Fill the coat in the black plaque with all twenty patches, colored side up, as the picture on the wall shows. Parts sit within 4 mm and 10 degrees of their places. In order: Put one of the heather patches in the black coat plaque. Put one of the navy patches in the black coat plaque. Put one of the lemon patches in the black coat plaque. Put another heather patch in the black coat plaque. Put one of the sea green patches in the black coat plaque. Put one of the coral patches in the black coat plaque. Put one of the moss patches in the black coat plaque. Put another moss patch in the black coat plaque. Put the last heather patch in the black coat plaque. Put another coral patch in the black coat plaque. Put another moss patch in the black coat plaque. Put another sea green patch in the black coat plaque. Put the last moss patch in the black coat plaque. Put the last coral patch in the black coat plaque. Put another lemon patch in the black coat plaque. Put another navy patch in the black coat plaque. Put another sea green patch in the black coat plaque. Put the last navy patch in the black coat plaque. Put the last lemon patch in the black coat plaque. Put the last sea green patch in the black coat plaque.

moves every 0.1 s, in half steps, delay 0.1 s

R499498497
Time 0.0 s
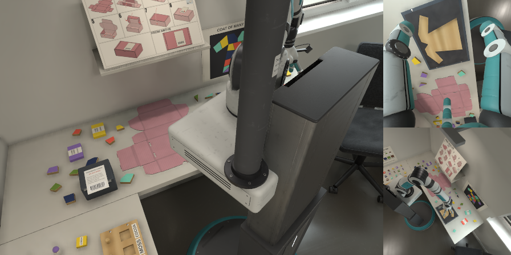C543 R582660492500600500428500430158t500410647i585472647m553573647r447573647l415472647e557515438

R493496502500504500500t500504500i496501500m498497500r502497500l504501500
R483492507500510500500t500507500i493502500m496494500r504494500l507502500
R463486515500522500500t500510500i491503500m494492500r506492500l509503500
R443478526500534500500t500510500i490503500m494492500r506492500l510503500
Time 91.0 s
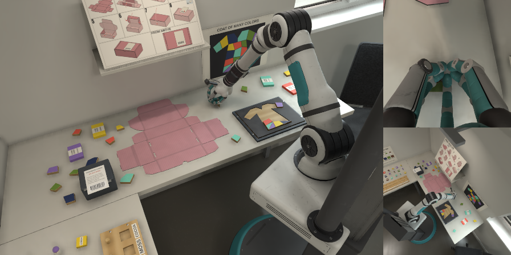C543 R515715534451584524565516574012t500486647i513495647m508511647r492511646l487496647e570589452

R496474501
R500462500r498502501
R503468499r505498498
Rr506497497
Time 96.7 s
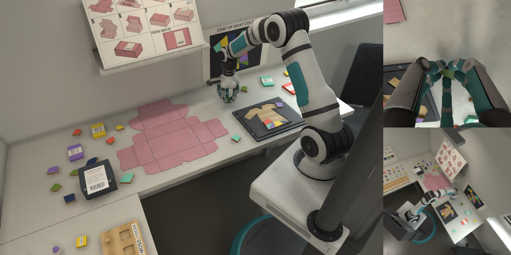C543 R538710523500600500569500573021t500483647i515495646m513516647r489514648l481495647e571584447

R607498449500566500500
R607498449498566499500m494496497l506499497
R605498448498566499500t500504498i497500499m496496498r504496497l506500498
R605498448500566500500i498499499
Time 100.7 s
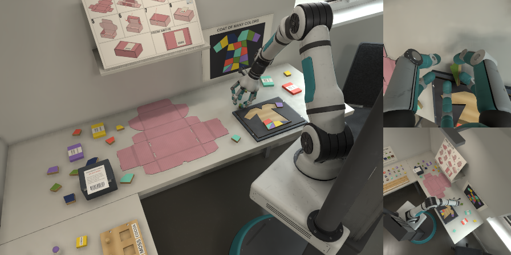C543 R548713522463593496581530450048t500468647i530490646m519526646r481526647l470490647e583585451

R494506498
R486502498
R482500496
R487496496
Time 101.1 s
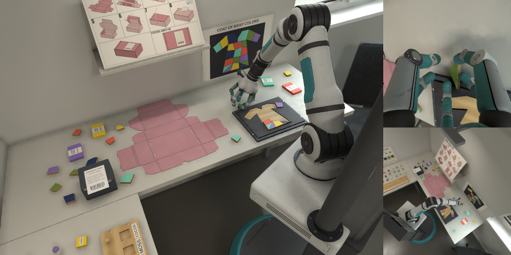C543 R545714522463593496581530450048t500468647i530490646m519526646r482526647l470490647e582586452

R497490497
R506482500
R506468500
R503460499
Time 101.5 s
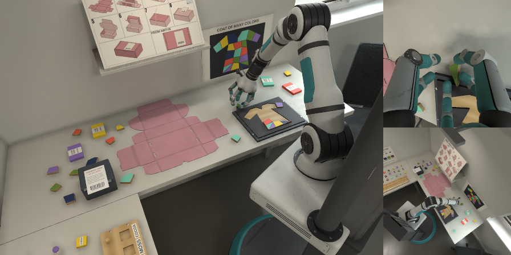C543 R545710522463593496581530449048t500468647i530490646m519526646r482526647l470490647e582584450

R501472498501500498500
R501488498
R501498498500500500500
hold
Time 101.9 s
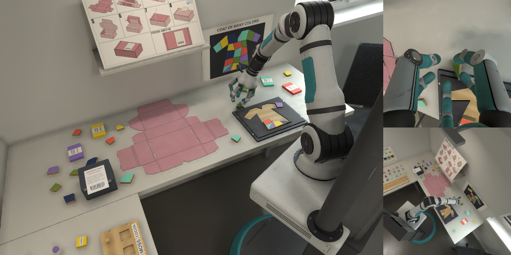C543 R545707522463593496581530450048t500468647i530490646m519526646r482526647l470490647e583582448

Rt500502500i499500500m500499500r501498500l501501500
R501498498504494499500t500505500i496501500m498496500r503496500l505502500
R500500500509488497500
R500500500516478495500t500501500i499501500m499499500r500499500l501500500
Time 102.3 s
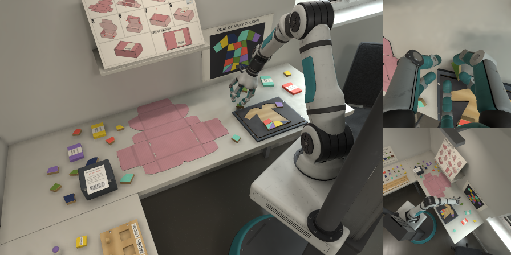C543 R545707522464593498583531454041t500472647i528491646m518523646r483523647l473491647e582582448

R500502500522468490500t500504498i495502498m497496498r503495498l505501498
R497504501530456487500t500501500i498501500m499499500r500499500l501500500
R497506501535446484500
R497506501536444480500t500499501
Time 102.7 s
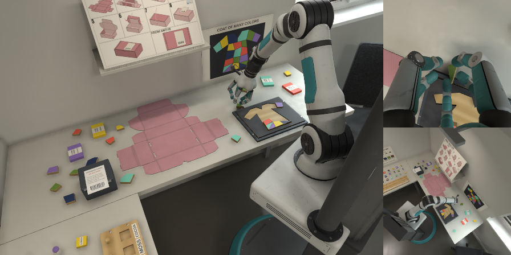C543 R545709523472596507595529489037t500474646i525492646m516522646r484521646l475492646e580580445

R497506501532444479500r500501500
R497504501528452480500
R500504500522462484500
R500502500514474488500
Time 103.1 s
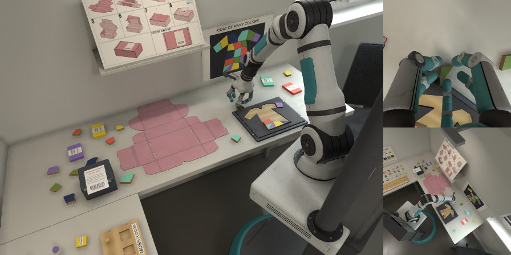C543 R545710524481596519595513528038t500473647i525492646m516522646r484522646l474492647e578578442

R500502500509484492500
hold
hold
hold
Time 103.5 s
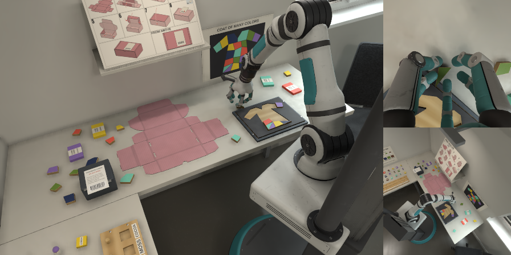C543 R545710524483596522593508536038t500473647i525492646m516522646r484522646l474492647e577578441

R504510501
R506522502
R506524502
R502516501500500500500
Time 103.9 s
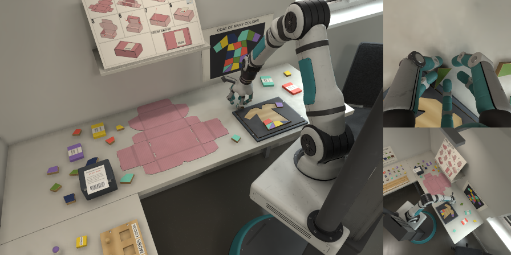C543 R545714524483596521593509535038t500473647i525492646m516522646r484522646l474492647e577580444

R497506503
R493500508
R489498513
R489498515
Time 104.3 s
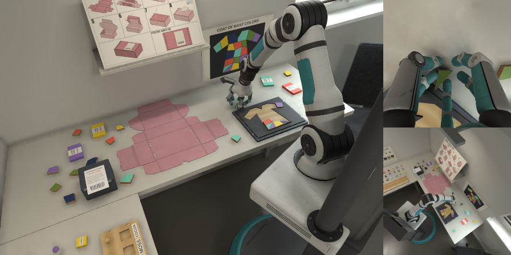C543 R544715526483596521593509535038t500473647i525492646m516522646r484522646l474492647e576581446

R492498512
R496498507
R500490500
R504482495
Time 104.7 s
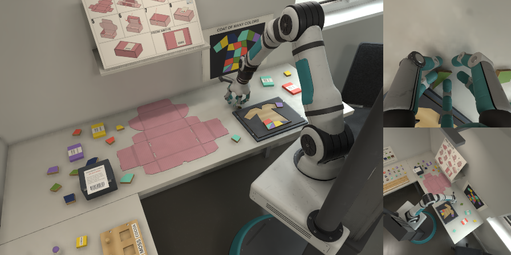C543 R542715528483596521593508535038t500473647i525492646m516522646r484522646l474492647e575582446

R504468493
R503460497
R503472499
R503490499
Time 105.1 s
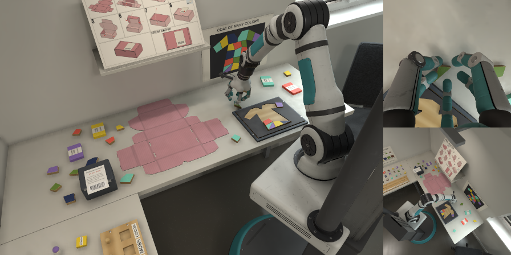C543 R543708527483596522593509535038t500473647i525492646m516522646r484522646l474492647e577579443

hold
R500498500
R501498498500498500500t500502500i499500500m499499500r501499500l502501500
R501498498501492498500t500502499i498501499m498498499r501498499l503501499
R503500499500486494500t500504498i495501498m497496498r503496498l505502498
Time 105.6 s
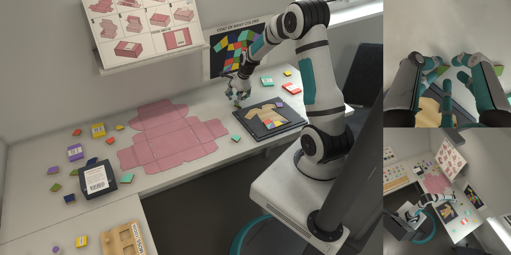C543 R543708528483596521592508538036t500475647i525492646m516521646r485521646l476492646e577579443

R503502497499472489500t500501500i499500500m499499500r500499500l501500500
R503502497498456487500t500502499i497501499m498498499r502498499l503501499
R504502495499442483500
R504504495498434480500t500499501i501500501m501501501r499501501l499500501
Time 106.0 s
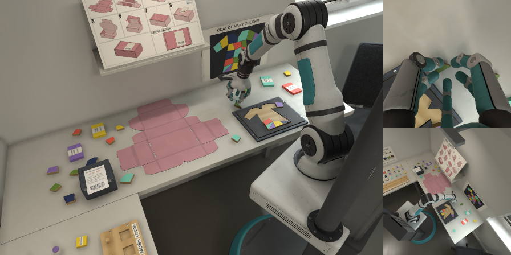C543 R544709527487598516577500564030t500477645i522493645m514519645r487519645l479493645e576580444

R504504495495430482500
R504504495493430483500
R504504495492430485500
R504504495494430487500
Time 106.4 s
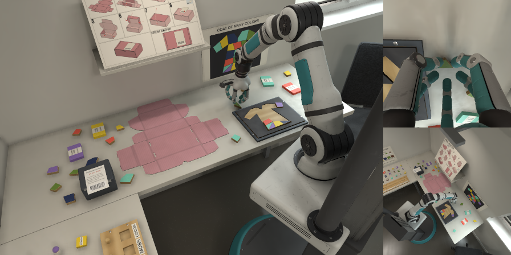C543 R544710526494600507534496594034t500475647i523492646m515520646r485520646l477493647e574583447

R504504495493438489500
R504502495492450491500
R503502497496466494500
R503500497497478497500
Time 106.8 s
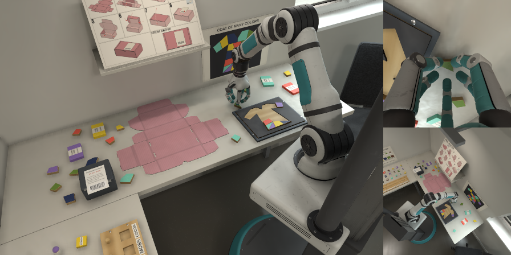C543 R545711525499600501496499600034t500475647i523492646m515520646r485520646l477493647e573585449

hold
hold
hold
R500514500
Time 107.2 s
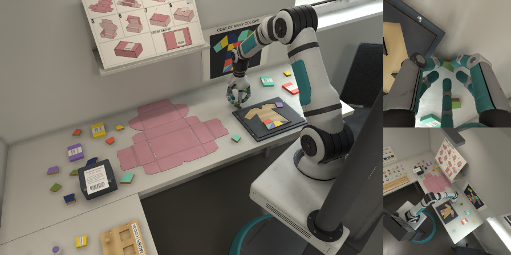C543 R545712525500600500492500600034t500475647i523492646m515520646r485520646l477493647e573586449

R499530502
R499532502
R500520500
R503510497
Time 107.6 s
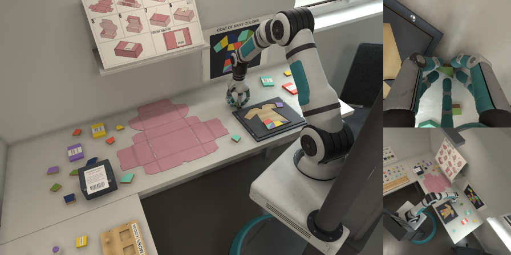C543 R545718525500600500492500600034t500475647i523492646m515520646r485520646l477493647e571589452

hold
hold
R500498500t500502500i499500500m499499500r501499500l502500500
Rt500505500i496501500m497496500r503496500l505501500
Rt500506500
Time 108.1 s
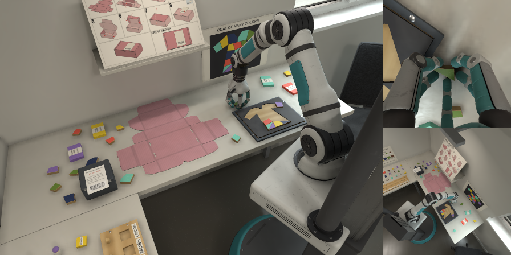C543 R545718525500600500492500600033t500476647i523492646m515520646r485520646l478493647e571589452

Rt500506500i495502500m497496500r503496500l505502500
Rt500506500i495502500m497496500r503496500l505502500
Rt500500499i495502500m500500499r503496500l500500499
Rt500499499i495502500m500500499r501500500
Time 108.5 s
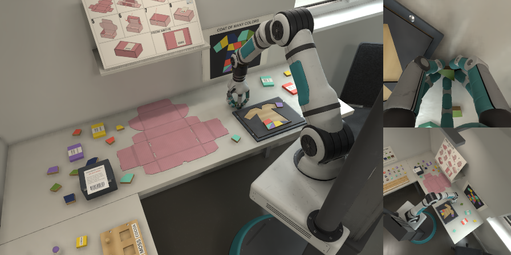C543 R545718525500600500492500600024t500482648i518494647m513517648r488516647l481494648e571589452

Ri495502500r500500499
Rt500505498i497501498m497496498r503497498l505501498
Rt500506498i496501497m496495498r505495497l507502498
R503498499m496495498
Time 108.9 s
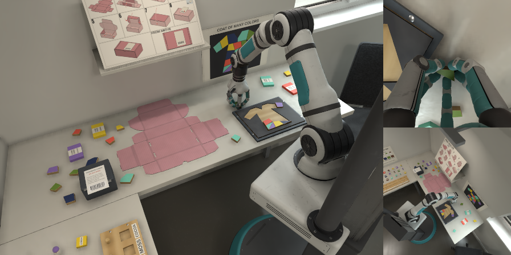C543 R545718525500600500492500600023t500482646i515495647m513517646r488515647l481494646e571589452

R501486498i496502497
R501474498
R501462498i497502498
R503458499
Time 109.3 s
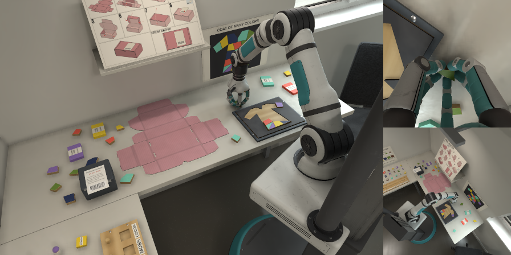C543 R545715525500600500492500600022t500482646i515495646m513517647r489515647l482495647e572587450

R502470501
Rl506500498
hold
hold
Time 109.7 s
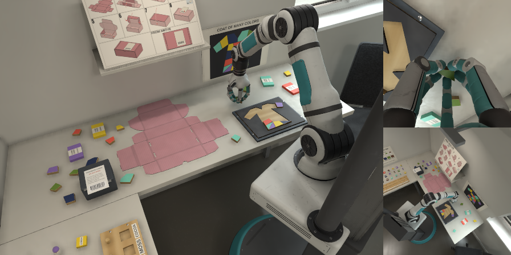C543 R545710525500600500492500600022t500482646i515495646m513517647r489515647l482495647e573585449

R506498494500508500500
R516498489500516500500
R529498482500530500500i498503499m495496498l507500497
R540498475500544500500
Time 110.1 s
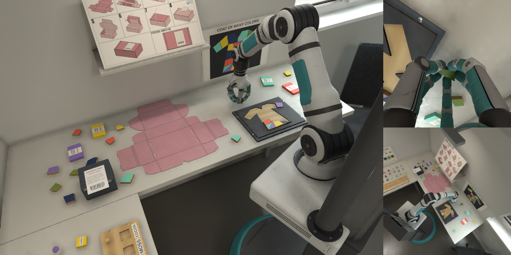C543 R547710524500600500501500600022t500482647i515495646m513517647r489515647l482495647e574584448

R552498471500558500500
R561498467500566500500
R564498464500570500500
R563498462500572500500
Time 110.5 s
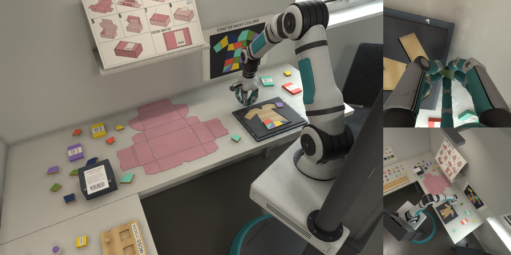C543 R559710518500600500544500590022t500482647i515495646m513517647r489515647l482495647e580579443

R563498462501572498500
R564500464501570498500
R564500464500570500500
R565498462500572500500
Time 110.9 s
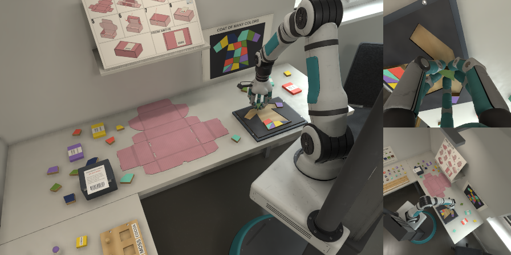C543 R572710510500600501583500555022t500482647i515495646m513517647r489515647l482495647e586575438

R563498462500572500500
R562498464498572499500
R562498464498570499500
R562498464500568500500
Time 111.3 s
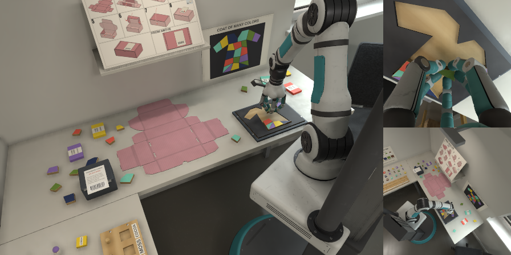C543 R586710502500600500600500504022t500482647i515495646m513517647r489515647l482495647e591572433

R555498467500560500500i497502499m495495497
R545500473501550498500
R531504483501534498500
R518506489500520500500
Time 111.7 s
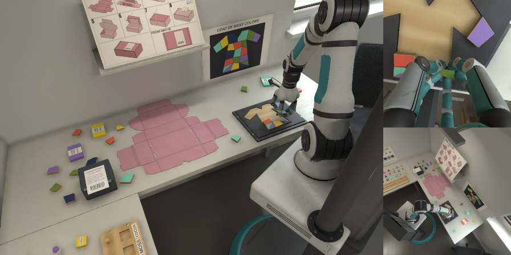C543 R597710496500600501593500463022t500482647i515495647m513517647r489515647l482495647e595570430

R508512494498510499500
R503516499
R500514500
R500508500t500503499i498501499m496496498r503497499l505500498
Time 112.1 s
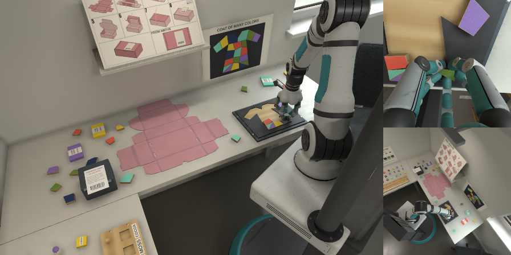C543 R599713495500600500590500457022t500482647i515495647m513517647r489515647l482495647e595571432

Rt500501499i499500499m499499499r501499499l502500499
R501500498t500499500i501500500m500501500r500501500l499500500
hold
Rt500499500i501500500m501501500r500501500
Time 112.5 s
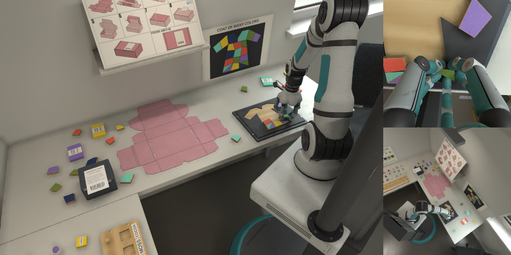C543 R599714495500600500590500457024t500481647i516494647m513517647r488516647l481495647e595571432

Rt500499500i502500500m501501500r499501500l499499500
Rt500497500i503499500m502503500r498503500l497498500
Rt500493500i508498500m503505500r496505500l493497500
Ri508498500r497505500l495497500
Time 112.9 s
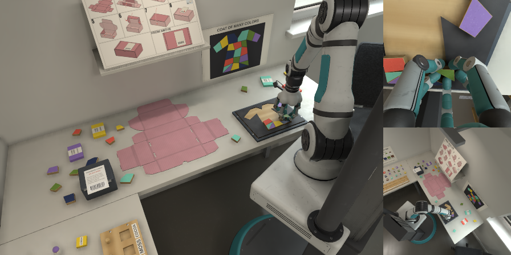C543 R599714495500600500590500457031t500478647i519494647m515520647r486518647l478493647e595571432

Rm501502500
hold
hold
hold
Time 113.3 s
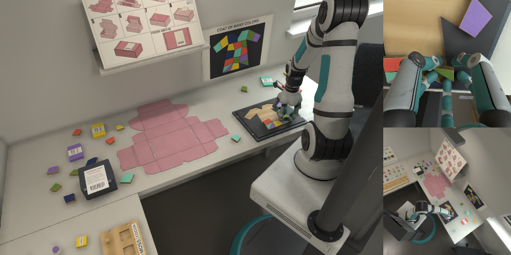C543 R599714495500600500590500457038t500473647i525492647m516522647r484522647l475491647e595571432

hold
R500496500
R500492500
R501488498
R501486498
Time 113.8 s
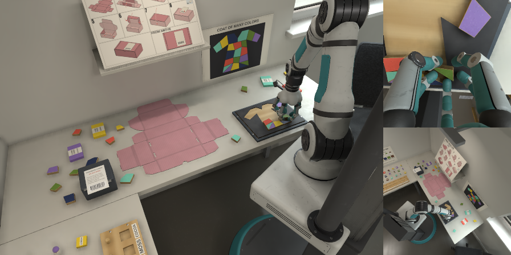C543 R599713495500600500590500457038t500473647i525492647m516522647r484522647l475491647e595571431

R501488498498506499500t500497500i503499500m501502500r499502500l497499500
R501488496494518498500t500495500i505498500m503504500r497504500l495499500
R500490494490524499500t500495500i505498500
R501490492488528498500
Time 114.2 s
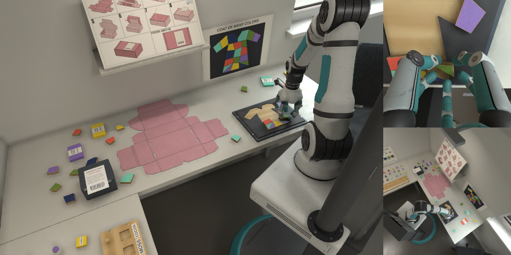C543 R599710494501600496585497448045t500469647i529491647m518525647r482524647l471491647e595570431

R501494492486536498500
R501496490484544497500
R501500490482546496500
R503504490482542496500
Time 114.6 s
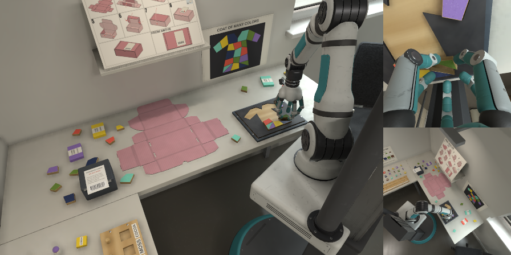C543 R599710492500599484565488425048t500468647i530490647m519526647r481526647l470490647e595572434

R502506492486536498500
R502508494492522499500
R501510498
R499510497
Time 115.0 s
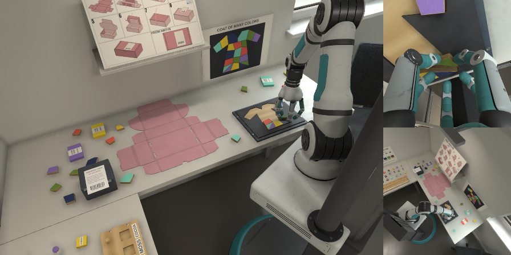C543 R599712491497597477551482416048t500468647i530490647m519526647r481526647l470490647e596574438

R498504493
R500500487
R501498485
R500498487
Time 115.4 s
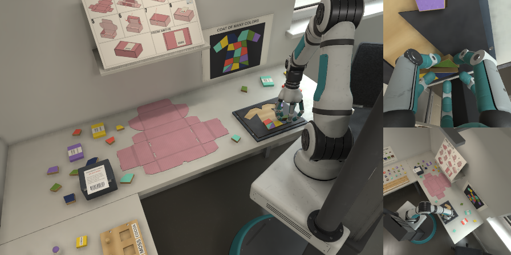C543 R599712489498597477552482416048t500468647i530490647m519526647r481526647l470490647e596574437

R498498487
R498498487
R500498487
R499498489
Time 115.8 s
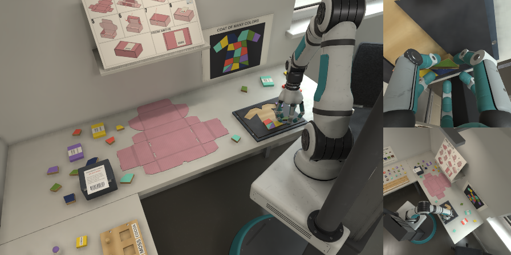C543 R598712487498597477552482416048t500468647i530490647m519526647r481526647l470490647e596573436

R499500489
R499500491
hold
hold
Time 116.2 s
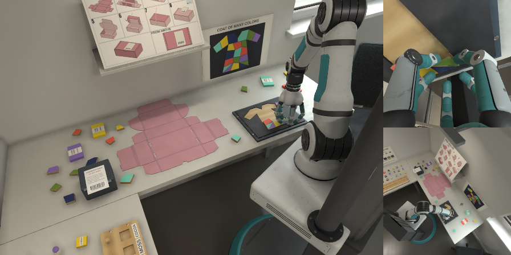C543 R598712485498597478552482416048t500468647i530490647m519526647r481526647l470490647e596573435

R501498503
R503498505
R503500505
hold
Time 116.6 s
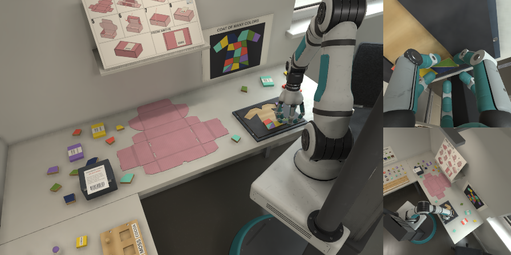C543 R598712486498597477552482416048t500468647i530490647m519526647r481526647l470490647e596573436

hold
R499490497504500499500
R499482497511500497500
R499478496527500496500
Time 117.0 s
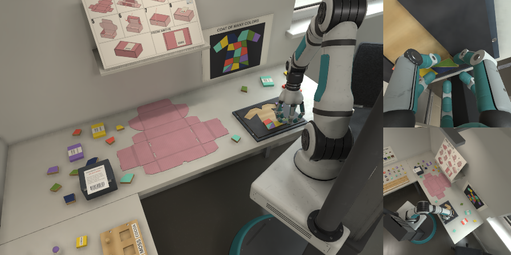C543 R598711486498598481552485416048t500468647i530490647m519526647r481526647l470491647e595571433

R500480494539500496500
R500488494530500499500
hold
hold
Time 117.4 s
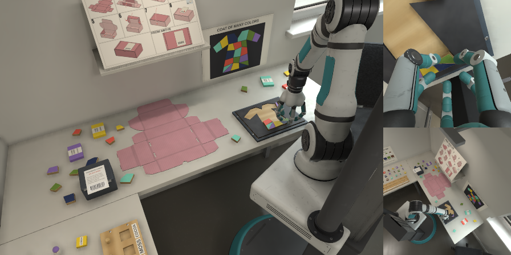C543 R598708486500600500551501414048t500468647i530490647m519526647r481526647l470491647e595567422

hold
hold
B501502500
B505508500
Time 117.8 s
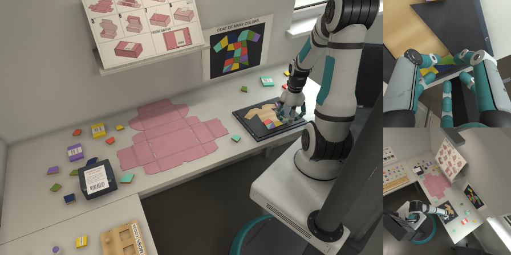C543 R598708486499600500551500414048t500468647i530490647m519526647r481526647l470491647e595567422

B511516500
R496498499501500498500 B518525500
B523534500
B527541500
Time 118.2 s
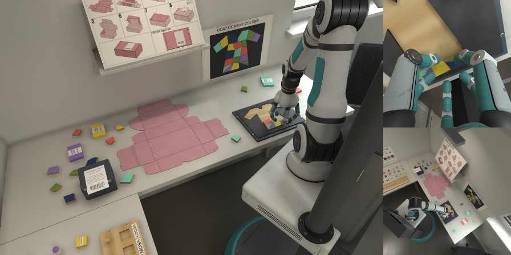C543 R586708484500600500551500414048t500468647i530490647m519526647r481526647l470491647e583567420

B531546501
B534550501
B537554500
B538556500
